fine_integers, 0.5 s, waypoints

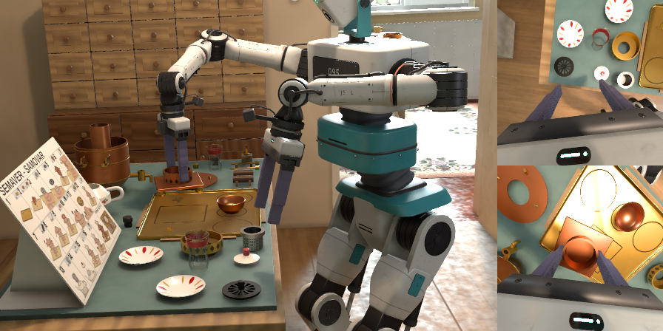R 510 -253 115, 0 0 -100, 3 100 0, 79. L 535 279 166, 25 -7 -96, -26 -97 0, 95. Base. Camera 1249 1486 675, -47 -84 -28, -87 50 -4
51045,-25283,11512,-475,-31373,-30,7944,53514,27850,16582,30495,-4029,4093,9478,0,0,0

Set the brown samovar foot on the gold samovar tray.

53276,-19363,8374,-4013,-31162,-60,7144,53492,27891,16621,30483,-4030,4100,9478,-4,-9,-3
